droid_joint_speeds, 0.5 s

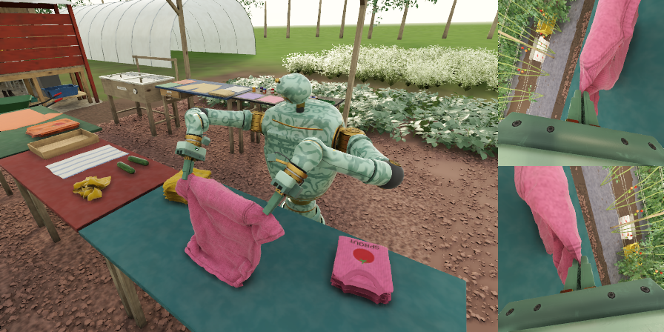R joints 116 41 -89 92 104 -81 -13, 653 -175 299, 59 21 -78, 81 -5 59, 3. L joints 103 42 -70 93 101 -87 -15, 651 179 303, 59 -29 -76, -80 -7 -59, 2. Torso joints 260. Base. Camera 1175 501 786, -71 -52 -48, -59 81 -2

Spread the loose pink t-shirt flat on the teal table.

[-0.07, 0.13, -0.06, 0.30, -0.01, -0.02, 0.14, 0.96, -0.10, 0.14, -0.07, 0.30, 0.03, -0.02, 0.14, 1.00, 0.003, 0.000, 0.000, 0.000]
